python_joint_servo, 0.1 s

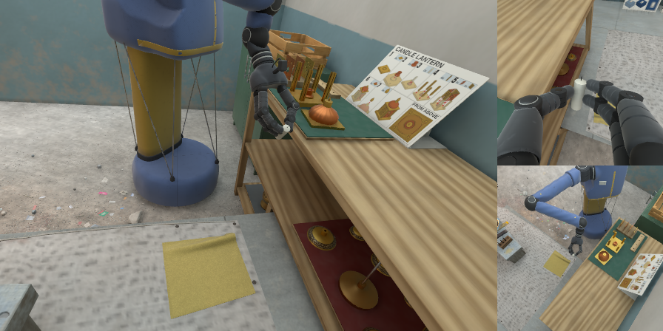R joints 105 60 -114 129 -83 -47 -74, 731 -435 877, 62 -34 -70, -55 -83 -8, 16, tips 0 -22 176, 15 19 178, -15 15 178. Torso joints 587. Camera 893 -1065 1191, -28 76 -59, 88 45 16
arm.servo_j([1.827, 1.048, -1.986, 2.253, -1.452, -0.814, -1.296])
arm.gripper.move(0.016)
arm.move_thumb(0.000, -0.022, 0.176)
arm.move_index(0.015, 0.019, 0.178)
arm.move_middle(-0.015, 0.015, 0.178)
torso.move(0.587)

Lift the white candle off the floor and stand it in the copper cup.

arm.servo_j([1.934, 0.971, -2.137, 2.216, -1.399, -0.943, -1.310])
arm.gripper.move(0.001)
arm.move_thumb(0.000, -0.012, 0.173)
arm.move_index(0.015, 0.012, 0.176)
arm.move_middle(-0.015, 0.010, 0.176)
